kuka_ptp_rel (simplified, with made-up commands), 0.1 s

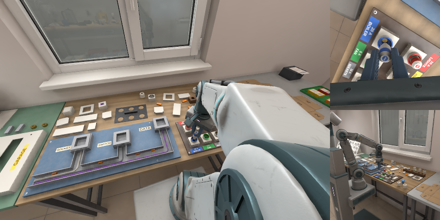R joints 26 -21 -2 140 -1 61 31, 258 -108 95, 0 0 -100, 85 52 0, 19. Torso joints 354. Base. Camera 1 125 549, 68 -22 -70, -31 -95 0

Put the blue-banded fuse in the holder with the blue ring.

PTP_REL {A1 -0.01, A2 0.27, A3 -0.02, A4 0.45, A5 0.00, A6 -0.72, A7 -0.01}
GRIP(0.3)
